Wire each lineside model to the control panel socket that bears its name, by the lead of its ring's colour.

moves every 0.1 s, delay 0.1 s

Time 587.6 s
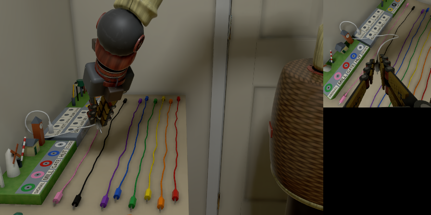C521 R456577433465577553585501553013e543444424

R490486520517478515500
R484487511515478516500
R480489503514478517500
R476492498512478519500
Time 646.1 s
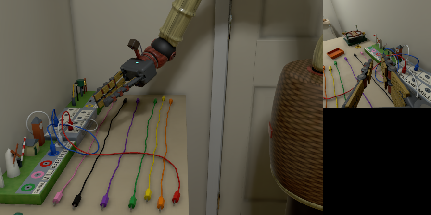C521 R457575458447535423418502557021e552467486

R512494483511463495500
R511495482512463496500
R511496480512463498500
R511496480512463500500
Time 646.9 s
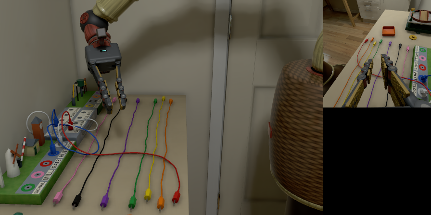C521 R466573442532564430408503461021e531470476

R514496477510464508500
R515497477509464509500
R515496478507464510500
R516497478506464511500
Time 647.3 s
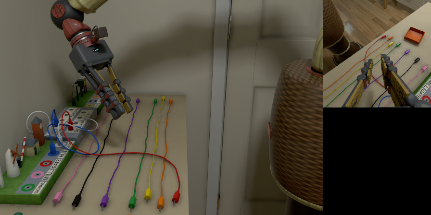C521 R471572433552577462438502421021e528469460

R517497478504465512500
R517497478503465513500
R518498479501465513500
R518498479499465513500
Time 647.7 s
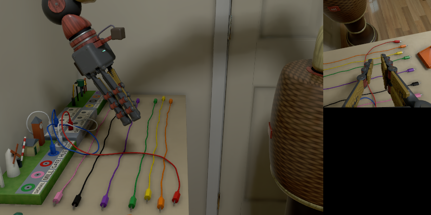C521 R478572423549587492484500401021e534462445

R519499480498465513500
R519499481496465513500
R519499481495465512500
R519499482493465512500
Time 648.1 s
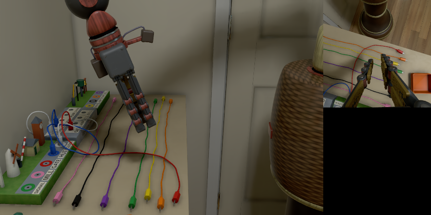C521 R485573415531595509533498406021e547452436

R520500481491465511500
R521502481490466510500
R521504480489466509500
R523509478488466508500
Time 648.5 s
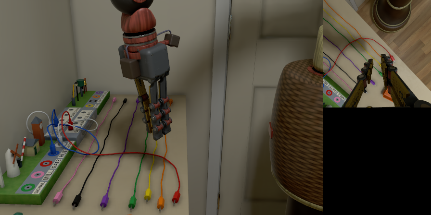C521 R493574407511599508574497433021e562444434

R526515475487466506500
R523529479488472504500
R517542485491480502500
R510544493495490500500
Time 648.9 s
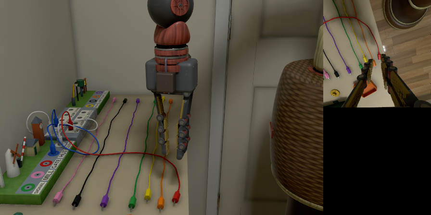C521 R502583397502600494596497471021e571442435

R505535497
R503519500499500500500
R502506502
R501498501
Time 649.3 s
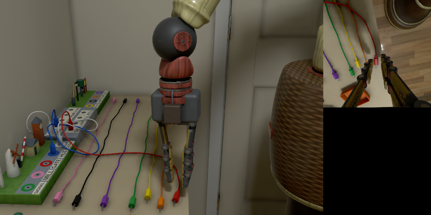C521 R504596396503600492597496477021e566449433

hold
hold
hold
R500504502500500503500
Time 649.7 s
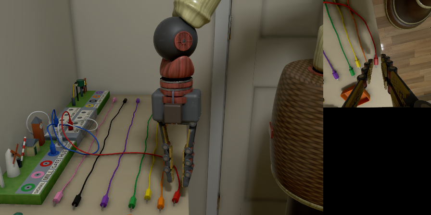C521 R504596396502600492597496477021e566449433

R500509502500500505500
R501515502
R501517501
R501515501
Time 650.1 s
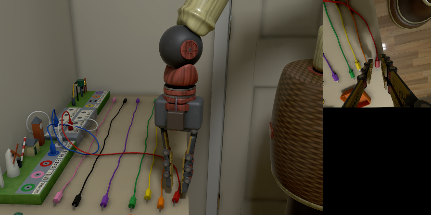C521 R504601397498600492597500477021e566451432

R501508500
R501502500
R502501501
hold
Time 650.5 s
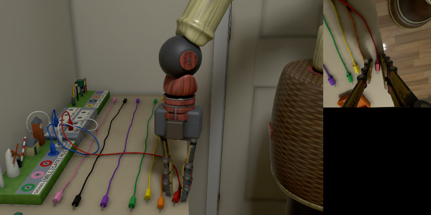C521 R503605396498600492597500477021e564454431

hold
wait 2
R501499501499500501479
Re504509502
hold
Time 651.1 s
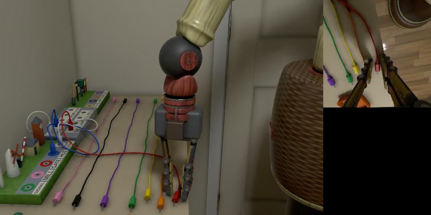C521 R504605396498600492597500477021e564454431

hold
R500499501500500500500
hold
hold
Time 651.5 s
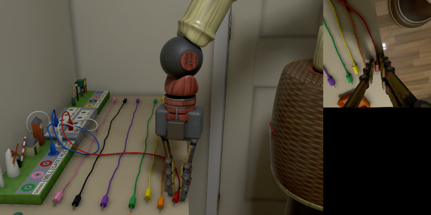C521 R504605396498600491597500477013e565455432

hold
R502491502
R502478506e510491507
R498463517503498500500e514484511
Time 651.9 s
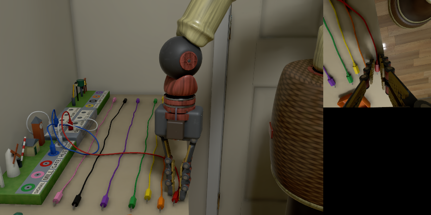C521 R504604397498600491597500477012e565454432

R491454532507493499500
R482455542512488498500
R478466545517483497500
R477476542521479498500
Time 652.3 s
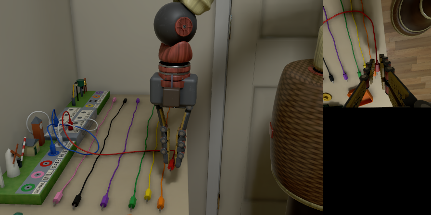C521 R500588408499600499599501486012e570446438

R479482537522477501500
R482484533522477503500
R483484531522478504500
R479484528521478506500
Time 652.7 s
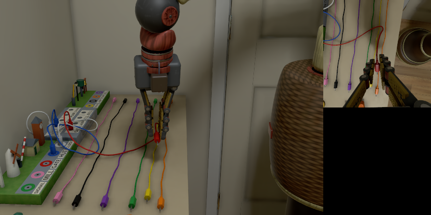C521 R491581423496596526599500516012e568445436

R474485524520478508500
R471486519520477509500
R468486512519477510500
R466488504518477512500
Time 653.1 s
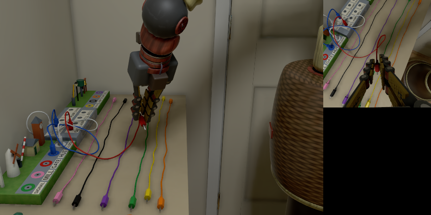C521 R481575433476585547589500545012e569446434

R465490496517477514500
R466492489516477515500
R467494484515477516500
R469496481514477517500e497524492
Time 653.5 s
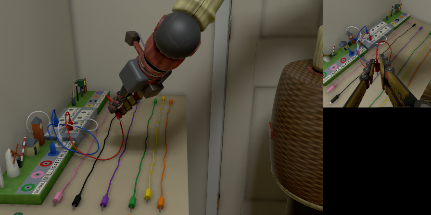C521 R467571433447566554571500570012e569452431

R469497481512477518500e490522492
R467498480510477519500e484522494
R466499480509476519500
R462504482507477519500e473534500
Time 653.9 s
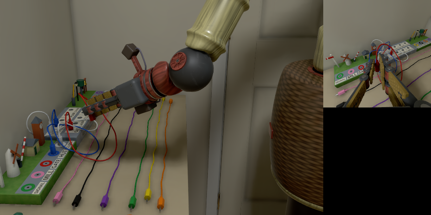C521 R453570425419540543547500588013e567460428

R455509487505479518500
R453519492504482515500
R463534498502487511500
R477541502501492507500
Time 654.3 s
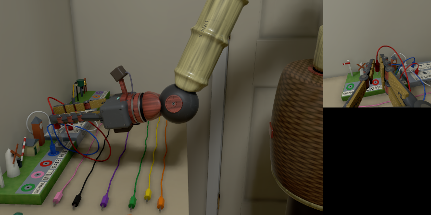C521 R435574420404516521521500598013e556476430

R489538502500496503500
R495526501
R500512500
R502503501
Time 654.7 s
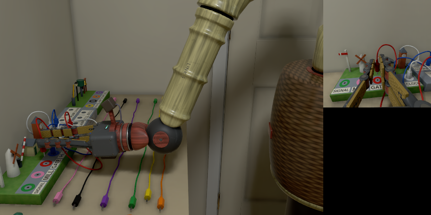C521 R428588420401510514514500599013e548492430

hold
hold
hold
hold
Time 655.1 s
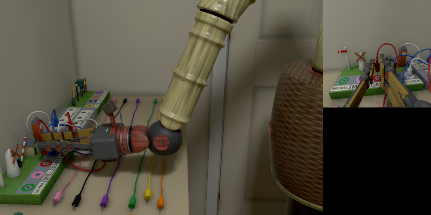C521 R428590420401510514514500599013e547493430

R501499500
R501501500
R501502500
R502503501
R502503501
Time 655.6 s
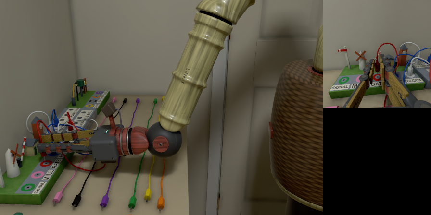C521 R428591420401510514514500599013e547494430

R502503501
R501503501
R501503501
R501504501
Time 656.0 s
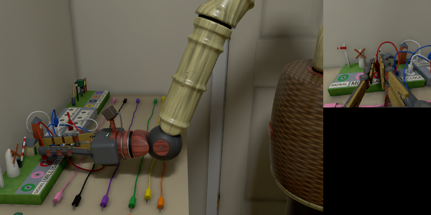C521 R428593420401510514514500599013e546495430

R501504501
R502505501
R503507501
R503508501
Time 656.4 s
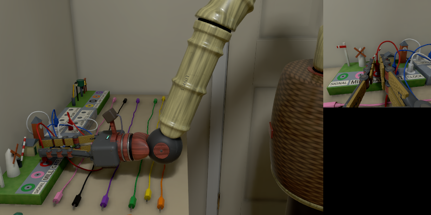C521 R428594420401509514514501599013e546497430

R504507501
R505509501
R505510501
R506512502
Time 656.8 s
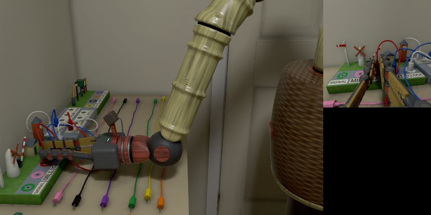C521 R428595420401508514514501599012e545499429

R507513502
R507515502
R508516502
R507515502
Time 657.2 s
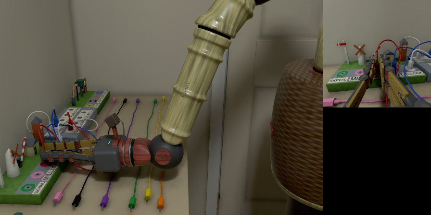C521 R429596420401507514514501599013e545501429

R508517503
R508517503
hold
R501498501500500500500
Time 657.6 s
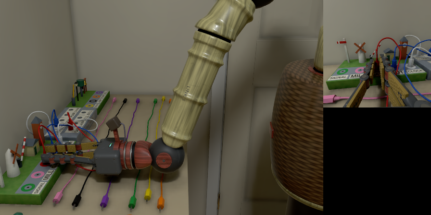C521 R429597420401506514514501599011e545502429

hold
hold
R501498501
hold
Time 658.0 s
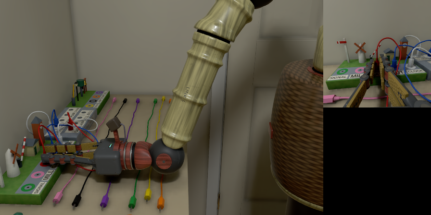C521 R429597420401506514514500599011e545501429

hold
R501498501500500500510
hold
hold
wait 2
